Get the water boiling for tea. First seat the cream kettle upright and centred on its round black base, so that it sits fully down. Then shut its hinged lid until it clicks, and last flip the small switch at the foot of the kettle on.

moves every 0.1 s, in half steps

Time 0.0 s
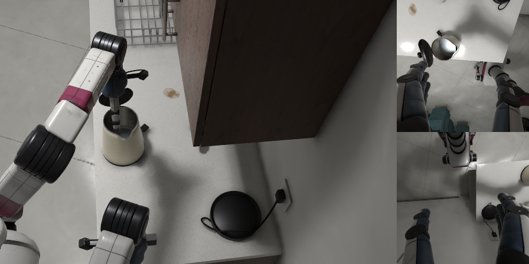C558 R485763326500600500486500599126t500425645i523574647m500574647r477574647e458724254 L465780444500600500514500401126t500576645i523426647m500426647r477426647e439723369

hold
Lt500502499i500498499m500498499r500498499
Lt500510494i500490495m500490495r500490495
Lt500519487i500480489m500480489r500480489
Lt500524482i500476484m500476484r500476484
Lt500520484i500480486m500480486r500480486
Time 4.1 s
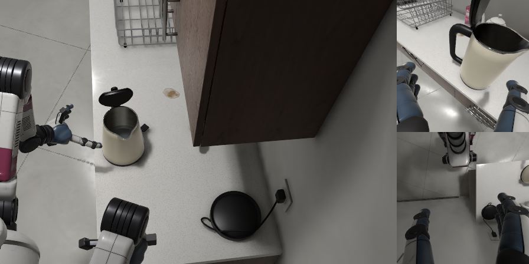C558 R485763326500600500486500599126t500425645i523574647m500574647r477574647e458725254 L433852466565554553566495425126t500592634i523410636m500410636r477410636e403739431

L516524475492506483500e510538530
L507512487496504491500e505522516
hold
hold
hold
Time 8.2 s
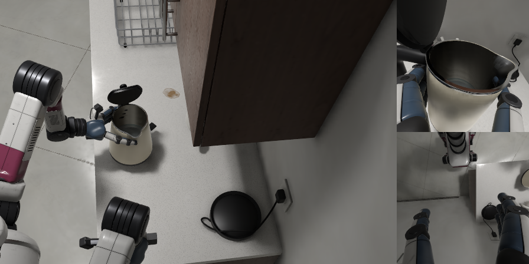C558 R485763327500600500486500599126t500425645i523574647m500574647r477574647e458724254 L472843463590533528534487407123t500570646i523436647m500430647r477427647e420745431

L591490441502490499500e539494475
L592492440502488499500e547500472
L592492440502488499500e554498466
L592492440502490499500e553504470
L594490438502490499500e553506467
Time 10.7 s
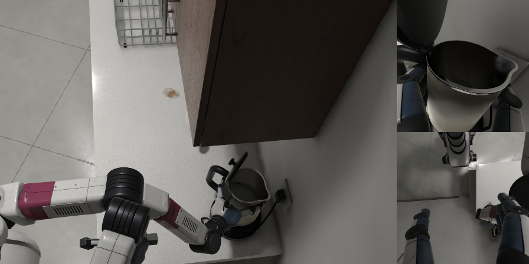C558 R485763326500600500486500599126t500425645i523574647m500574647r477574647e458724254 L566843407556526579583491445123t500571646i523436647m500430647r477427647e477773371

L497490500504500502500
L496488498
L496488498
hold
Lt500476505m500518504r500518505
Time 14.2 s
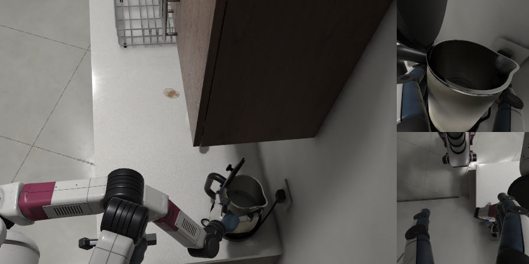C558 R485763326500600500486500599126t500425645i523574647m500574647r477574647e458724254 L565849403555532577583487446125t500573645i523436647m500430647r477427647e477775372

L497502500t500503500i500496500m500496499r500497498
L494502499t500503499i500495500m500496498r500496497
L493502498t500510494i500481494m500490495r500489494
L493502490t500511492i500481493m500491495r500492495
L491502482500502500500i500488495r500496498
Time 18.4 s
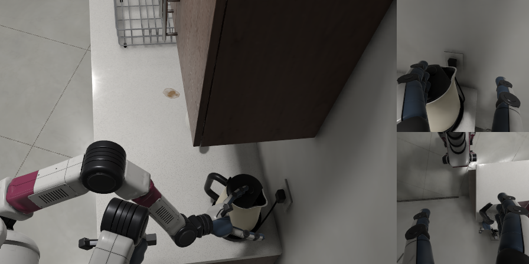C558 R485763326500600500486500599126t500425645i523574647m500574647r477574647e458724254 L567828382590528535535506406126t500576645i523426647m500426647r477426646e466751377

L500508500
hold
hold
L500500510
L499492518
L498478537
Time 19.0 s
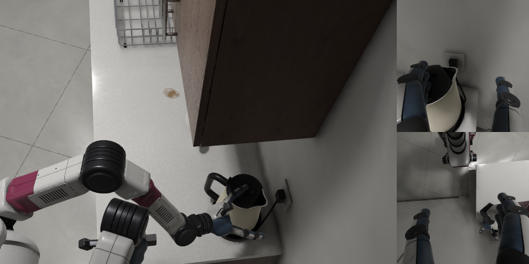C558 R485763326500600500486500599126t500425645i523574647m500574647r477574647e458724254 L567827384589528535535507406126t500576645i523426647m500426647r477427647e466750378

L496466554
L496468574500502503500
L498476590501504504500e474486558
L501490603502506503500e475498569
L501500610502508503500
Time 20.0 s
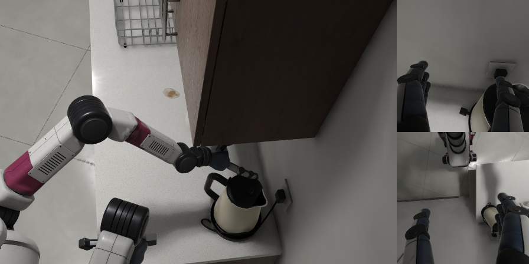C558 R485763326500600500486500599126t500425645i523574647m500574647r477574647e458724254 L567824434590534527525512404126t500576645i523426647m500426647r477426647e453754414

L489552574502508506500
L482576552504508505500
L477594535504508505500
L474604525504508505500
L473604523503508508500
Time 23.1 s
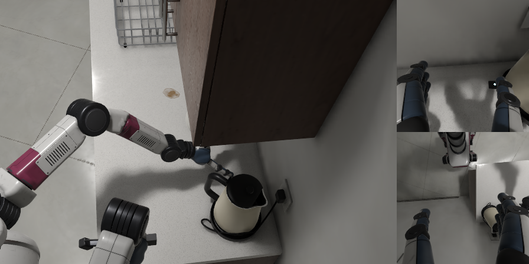C558 R485763326500600500486500599126t500425645i523574647m500574647r477574647e458725254 L557861453590541518511518402126t500576645i523426647m500426647r477426647e446785434

L469406519
L474404522
L476410521
L484432515
L490458510501500502500
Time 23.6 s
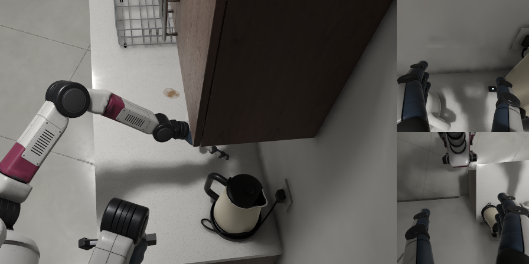C558 R485763326500600500486500599126t500425645i523574647m500574647r477574647e458725254 L550838457589541517511518402126t500576645i523426647m500426647r477426647e434769438

L496480505
hold
hold
hold
hold
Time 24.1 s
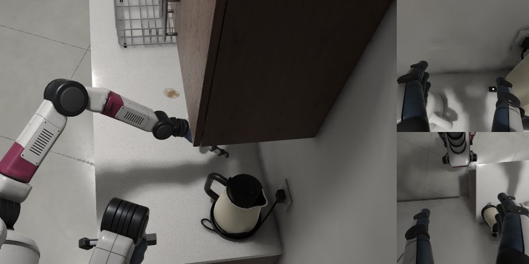C558 R485763326500600500486500599126t500425645i523574647m500574647r477574647e458725254 L550836458589542518511518402126t500576645i523426647m500426647r477426647e433766437

hold
hold
hold
hold
hold
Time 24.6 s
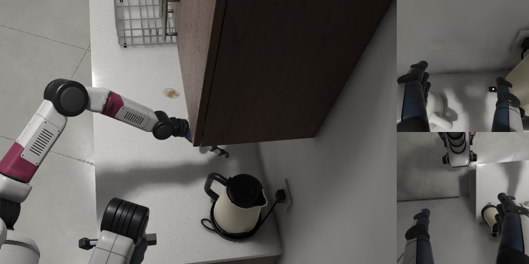C558 R485763326500600500486500599126t500425645i523574647m500574647r477574647e458725254 L550836458589542518511518402126t500576645i523426647m500426647r477426647e433766437

done
